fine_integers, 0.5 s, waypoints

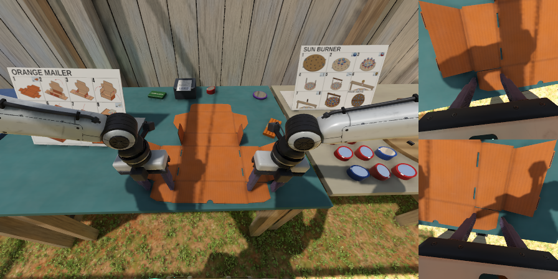R 374 -174 23, 0 7 -100, -1 -100 -7, 70. L 378 166 23, 0 -7 -100, -1 -100 7, 70. Base. Head 0 48. Camera 149 0 508, 67 0 -74, 0 -100 0
37361,-17437,2280,-30693,199,-49,6979,37774,16554,2258,30690,-164,41,6999,0,0,0,-6,8382

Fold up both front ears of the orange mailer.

37269,-16365,1056,-30699,183,-35,6979,37685,15528,1085,30684,-161,25,6999,0,1,1,-24,8363
